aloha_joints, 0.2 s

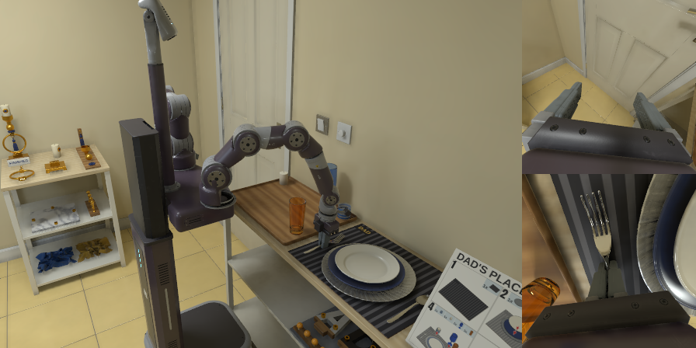R joints 27 43 31 82 10 26 144, 429 -354 818, 0 8 -100, 0 -100 -8, 7. L joints 91 -6 79 95 -66 -54 -165, 220 526 946, 73 45 -51, 55 -84 3, 94. Torso joints 723. Base. Camera -440 -1309 1674, 48 78 -40, 85 -52 0
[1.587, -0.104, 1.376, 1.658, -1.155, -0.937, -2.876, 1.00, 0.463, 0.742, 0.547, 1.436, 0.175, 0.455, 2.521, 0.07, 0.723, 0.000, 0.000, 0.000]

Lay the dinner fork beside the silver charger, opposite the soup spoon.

[1.586, -0.105, 1.376, 1.659, -1.154, -0.937, -2.877, 1.00, 0.465, 0.743, 0.548, 1.436, 0.174, 0.454, 2.519, 0.25, 0.723, 0.000, 0.000, 0.000]
